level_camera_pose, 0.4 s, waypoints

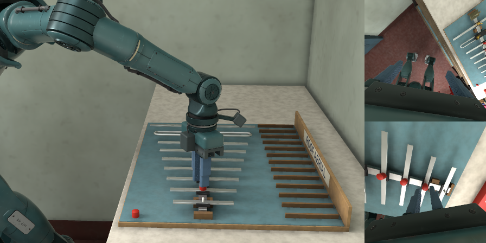R 43 495 984, 0 100 0, 44 0 -90, 23. L -278 227 1466, 0 100 0, 64 0 -77, 110. Base. Camera 564, 0 34 94, 100 0 0
R511624496500600500544500410023 L430557617500600500564500423110 B500500500

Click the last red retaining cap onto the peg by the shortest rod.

R487621484499600500545500411023
